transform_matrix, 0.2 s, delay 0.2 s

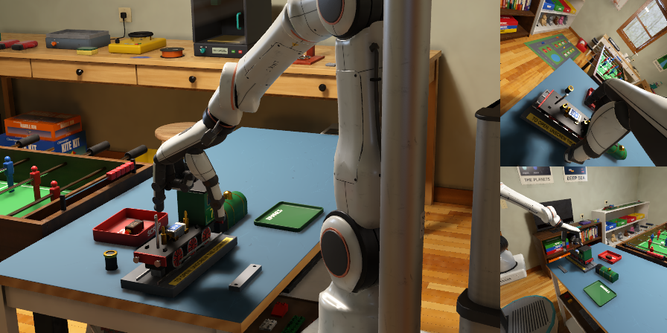R 546 -175 921, 3 -14 -99, 99 16 1, 81, tips 21 -4 177, 21 135 180, 9 62 106, -14 57 93, -30 56 84. Base. Camera -428 1000 1482, 55 -78 -30, -83 -56 -3
matrix: -0.152 0.988 0.033 0.546 0.978 0.155 -0.136 -0.175 -0.140 0.011 -0.990 0.921; gripper: 0.081; thumb: 0.021 -0.004 0.177; index: 0.021 0.135 0.180; middle: 0.009 0.062 0.106; ring: -0.014 0.057 0.093; little: -0.030 0.056 0.084
base: 0.000 0.000 0.000

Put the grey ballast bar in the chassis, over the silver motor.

matrix: -0.145 0.989 0.020 0.458 0.982 0.147 -0.119 -0.196 -0.121 0.002 -0.993 0.889; gripper: 0.057; thumb: 0.021 0.015 0.177; index: 0.021 0.121 0.178
